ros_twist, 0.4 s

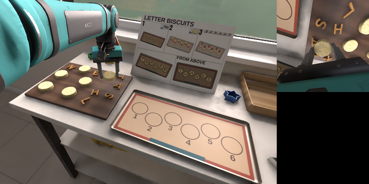R 679 110 80, 0 0 -100, -50 87 0, 56. Camera 204 -164 448, 73 21 -65, 32 -95 4

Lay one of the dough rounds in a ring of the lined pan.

twist: {linear: {x: -0.013, y: -0.033, z: 0.012}, angular: {x: 0.00, y: 0.00, z: 0.00}}
gripper: {position: 0.053}
